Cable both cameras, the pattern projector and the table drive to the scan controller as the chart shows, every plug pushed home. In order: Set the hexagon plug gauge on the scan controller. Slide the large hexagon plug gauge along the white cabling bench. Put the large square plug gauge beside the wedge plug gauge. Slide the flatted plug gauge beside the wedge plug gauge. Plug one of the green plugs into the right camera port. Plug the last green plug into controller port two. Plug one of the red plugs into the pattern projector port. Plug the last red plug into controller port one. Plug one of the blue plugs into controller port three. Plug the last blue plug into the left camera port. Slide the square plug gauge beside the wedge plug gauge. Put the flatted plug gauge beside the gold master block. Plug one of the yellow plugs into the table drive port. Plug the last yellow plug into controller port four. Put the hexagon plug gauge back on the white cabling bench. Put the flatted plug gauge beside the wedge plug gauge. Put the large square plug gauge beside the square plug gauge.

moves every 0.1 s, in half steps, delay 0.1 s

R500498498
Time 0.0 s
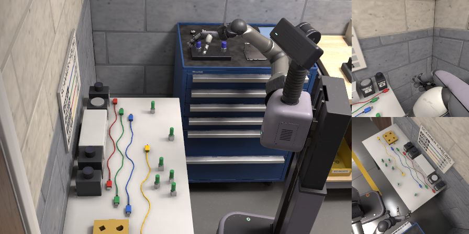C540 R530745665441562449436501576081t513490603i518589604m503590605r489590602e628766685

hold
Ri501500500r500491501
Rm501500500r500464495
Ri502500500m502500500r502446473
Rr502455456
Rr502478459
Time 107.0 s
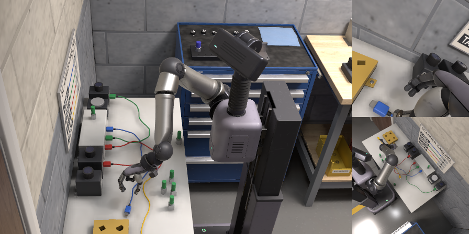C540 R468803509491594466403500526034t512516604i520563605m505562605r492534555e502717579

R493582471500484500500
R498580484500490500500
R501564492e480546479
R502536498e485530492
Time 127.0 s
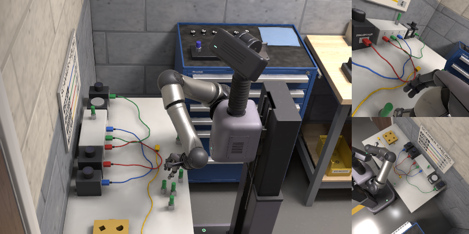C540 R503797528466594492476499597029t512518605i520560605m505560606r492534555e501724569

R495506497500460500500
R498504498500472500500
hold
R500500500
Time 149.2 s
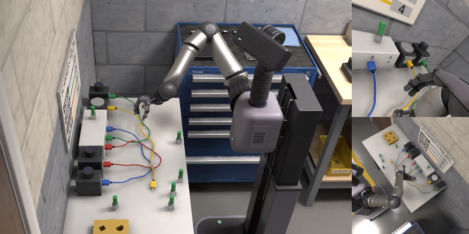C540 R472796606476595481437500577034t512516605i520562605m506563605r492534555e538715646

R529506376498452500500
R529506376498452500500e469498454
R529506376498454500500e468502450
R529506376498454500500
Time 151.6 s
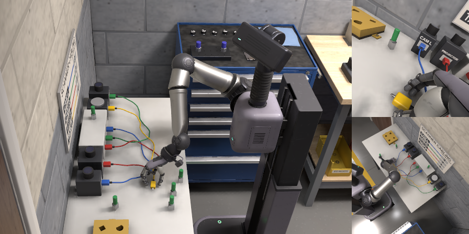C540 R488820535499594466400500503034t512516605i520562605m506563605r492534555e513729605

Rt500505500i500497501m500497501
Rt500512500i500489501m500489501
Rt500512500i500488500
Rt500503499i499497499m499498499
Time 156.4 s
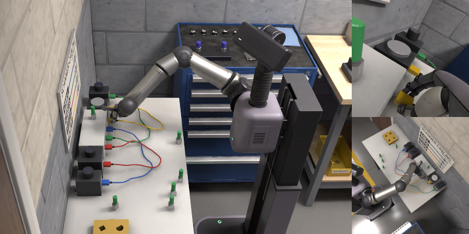C540 R441811616462593500500501600014t511527604i520553605m505554605r492537547e513733625

Rt505528487i498485494m500487494
Rt506529486i498484494m499486494
R497498496
R493498493500506500500t506528487
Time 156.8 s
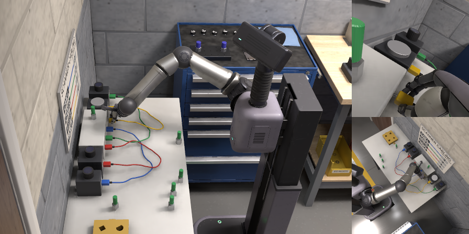C540 R441811617462593500500501600014t510527604i520553605m505554605r492537547e513733625

R488500490500510500500
R484500488500512500500
R482500489500508502500
R480502489500504502500
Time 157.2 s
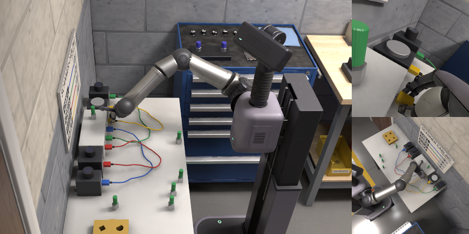C540 R440811616463593502506500600014t510527604i520553605m505555605r492537547e512734623

R478502489
R478500491
R485502494
R493500497500490502500
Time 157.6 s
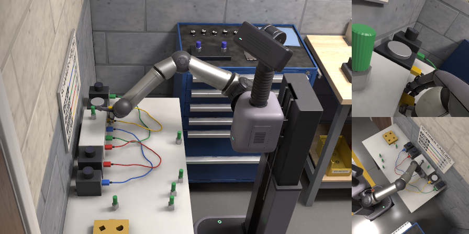C540 R438811616462593503508500600014t508528603i520554605m505556605r492537547e511736621

R498498500500484500500t510527488m500484493
R500498500500486500500
hold
hold
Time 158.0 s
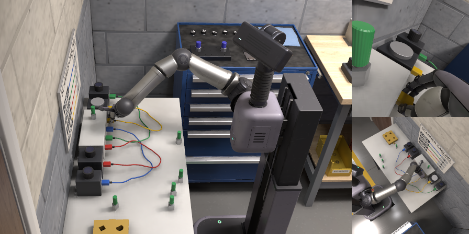C540 R439811616463593501502500600014t510528604i520553605m505555605r492537547e512734623

hold
Rt506522491i498487495m499489495
R497498496t502508498i499496499m500496499
Rt500499500i500501500m500501500
R497494496t500498500i500502500m500502500
R499480496t500497500i500503500m500503500
R502462498t501500500i500500499m500500499
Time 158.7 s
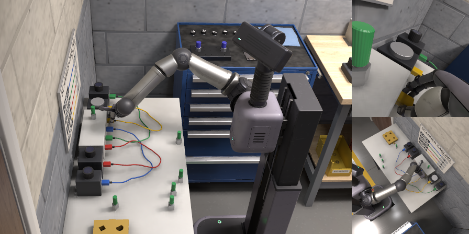C540 R439811616462593500501500600017t510526604i520555605m505556605r492537547e512734624

R508436497500498500500t501494500i500505500m500505500r500500501
R512416498i500504500r500499504
R510398496500496498500t501495500m500502500r500498505
R505388493500494498500r500498506
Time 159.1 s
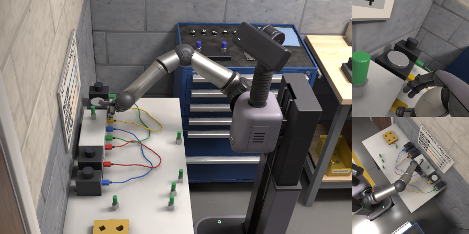C540 R439801616462593500500500600026t511521604i520559605m505560605r492536548e515729625

R492388485499492496500t501499500m500499500r500498505
R478400477501494496500
R457424468502494498500
R440452463502496498500
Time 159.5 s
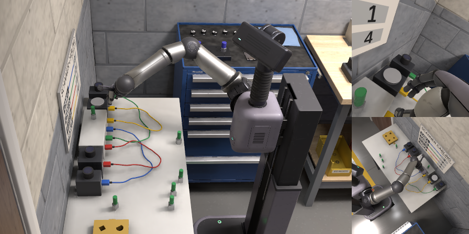C540 R438782614464593498496501600029t512519604i520560605m505560605r492534555e519722625

R438482465
R449502472500498500500
R471508484
R489504494
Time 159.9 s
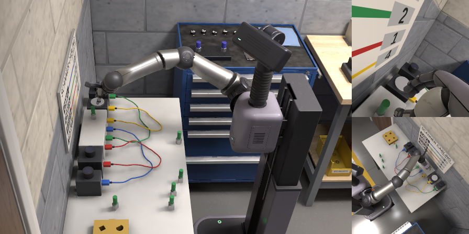C540 R428777608466594498494500600029t512519604i520560605m505560605r492533555e514729615

hold
hold
hold
R491522497
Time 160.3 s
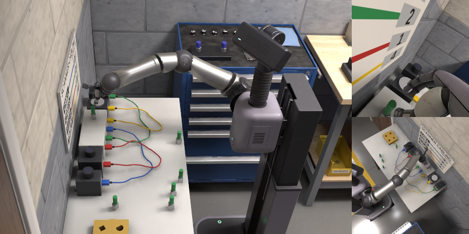C540 R426777608465594498494500600029t512519604i520560605m505560605r492533555e513730614

R481544497
R481560497
R487554496
R497534496
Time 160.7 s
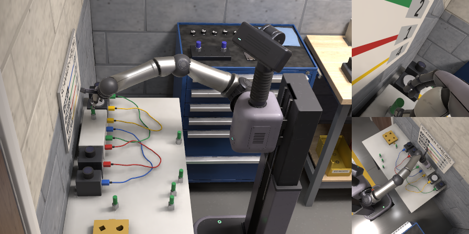C540 R423784607465594498494500600029t512519604i520560605m505560605r492533555e511735612

R502514498
hold
Rt501503500i500496500m500496500
Ri500495500m500495500
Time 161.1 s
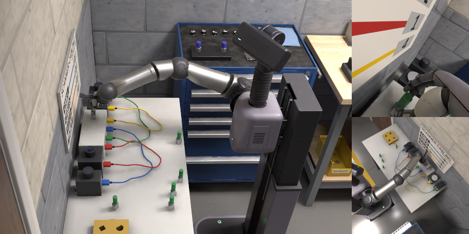C540 R423789607465594498494500600029t512519604i520560605m505560605r492533555e510737612

Rt500504500
Ri500495500m500495500
Rt500503501i500495500m500495500
Ri500495500m500495500
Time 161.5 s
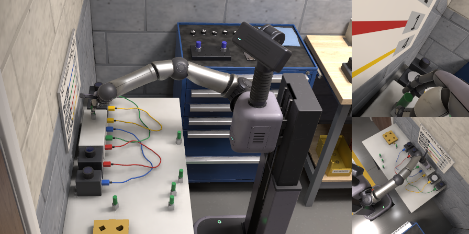C540 R422789607465594498494500600021t513522604i520556605m505556605r492533555e510737612

Rt500503500i500495500m500495500
Rt500505500i500495500m500495500
Rt500506500
Rt500503499i500499499m500499499
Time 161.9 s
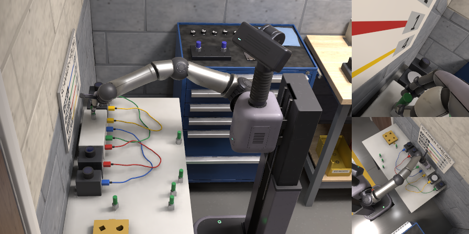C540 R422789607465594498494500600012t513525605i520549605m505550606r492533555e510737612

Rt501508497i499497498m500497497r500501499
Rt501513495i499495497m500494496r500500497
R502494500t501512496i499495498m500494497
R504476499t500508497i499496499m500495498r500500498
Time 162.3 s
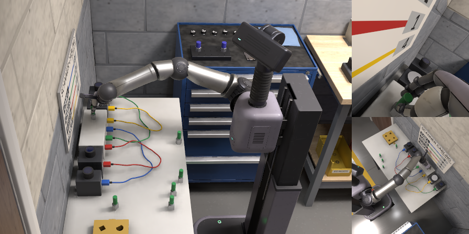C540 R422789607465594498494500600010t513527604i520548605m505549605r492534554e510737612

R511458502t500508498r500500498
R526452512r500500498
R544460525t501508498r500500498
R567476542t501510497r500500498
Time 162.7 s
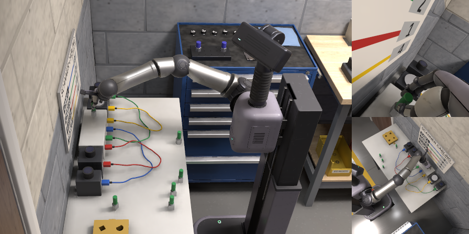C540 R424784608465594498494500600010t513527604i520548605m505549605r492534551e511734613

R588492555t501511496i499495498m500494497r500500498
R601506561t501513496m499493497r500501498
R605514562
R605518562r500501499
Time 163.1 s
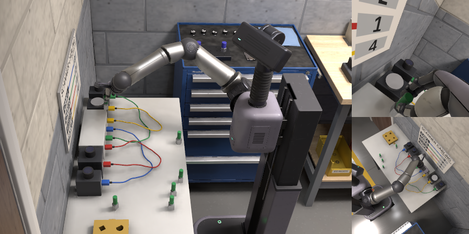C540 R438781617464593498494500600009t513527604i520548605m505549605r492534549e520722628

R605520562r500501499
R605522564
R605524564
R605524564
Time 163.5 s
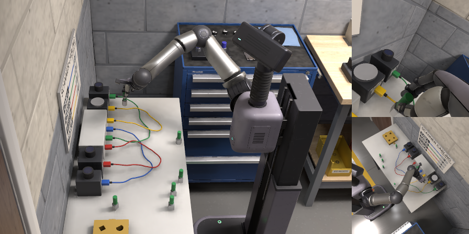C540 R456785629464593498493500600009t513527604i520548605m504549605r492535548e533717644

R605524562
R603524561
R596524558
R576520545e570536558
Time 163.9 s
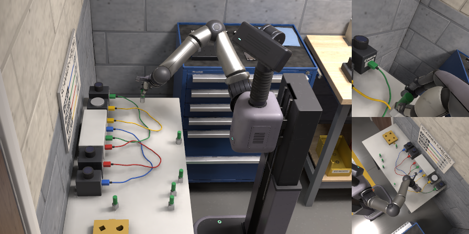C540 R475790641464593497493500600009t513527604i520548605m504549605r492535547e548719658

R553514530502500498500e551574567
R538510520e535630580
R523506515e522620561
R511502508500502500500e511570531
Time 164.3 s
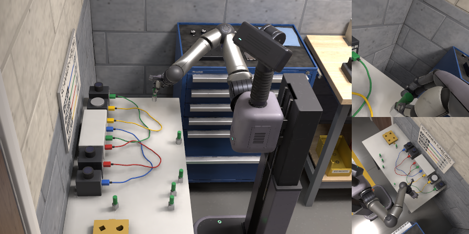C540 R486793647465594497493500600009t513527604i520548605m504549605r492535547e559732671

hold
R501498496
hold
R498500498
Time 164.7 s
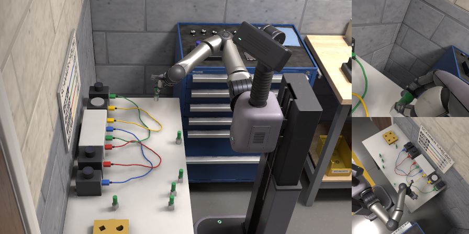C540 R488793648465594498494500600009t513527604i520548605m504549605r492535547e560741675

R485498482
R474500464
R469510456
R474528462
